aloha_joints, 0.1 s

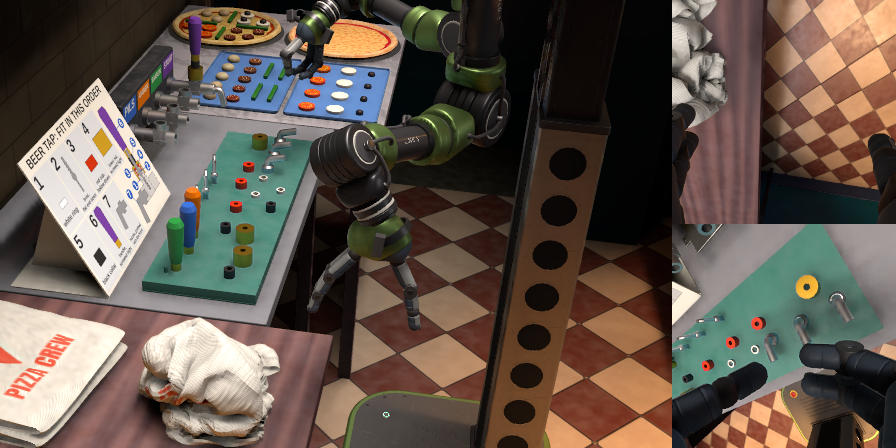R joints 40 -8 105 62 -95 82, 442 -325 190, 35 20 -91, -42 -84 -35, 22, tips 0 -20 130, 12 19 130, -12 19 130. L joints 60 -12 115 -36 -110 -66, 183 516 177, 10 17 -98, -100 -1 -10, 126, tips 0 75 145, 12 -74 147, -12 -74 147. Torso joints 822. Base. Camera 107 1697 994, 9 -86 -50, -99 -14 6
[1.040, -0.217, 2.002, -0.628, -1.926, -1.146, 1.00, 0.000, 0.075, 0.145, 0.012, -0.074, 0.147, -0.012, -0.074, 0.147, 0.691, -0.142, 1.836, 1.079, -1.654, 1.429, 0.17, 0.000, -0.020, 0.130, 0.012, 0.019, 0.130, -0.012, 0.019, 0.130, 0.822, 0.000, 0.000, 0.000]

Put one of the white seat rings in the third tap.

[1.040, -0.217, 2.002, -0.628, -1.926, -1.146, 1.00, 0.000, 0.075, 0.145, 0.012, -0.074, 0.147, -0.012, -0.074, 0.147, 0.550, -0.216, 1.894, 0.985, -1.415, 1.627, 0.17, 0.000, -0.020, 0.129, 0.012, 0.019, 0.131, -0.012, 0.019, 0.131, 0.822, 0.000, 0.000, 0.000]
